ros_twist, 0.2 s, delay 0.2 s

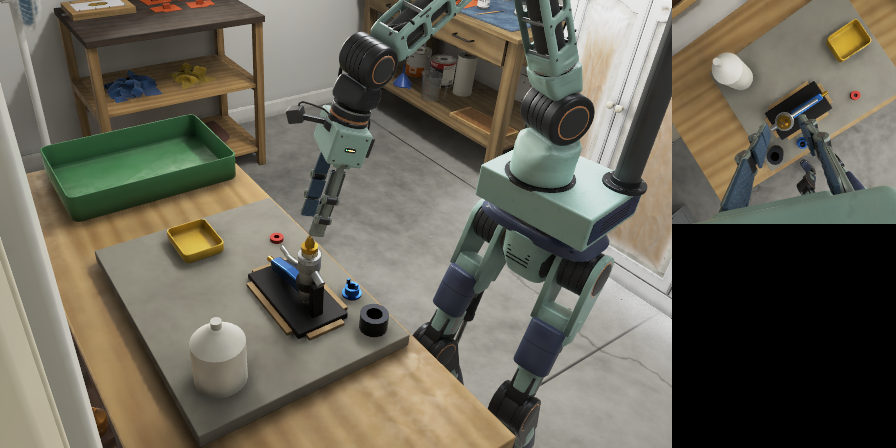R 568 -111 1092, 24 -12 -96, -44 -90 1, 51. Base. Camera 1143 560 1698, -56 -60 -58, -75 66 4

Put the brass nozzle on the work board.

twist: {linear: {x: 0.002, y: 0.003, z: -0.003}, angular: {x: 0.00, y: 0.00, z: 0.00}}
gripper: {position: 0.051}
cmd_vel: {linear: {x: 0.000, y: 0.000}, angular: {z: 0.00}}
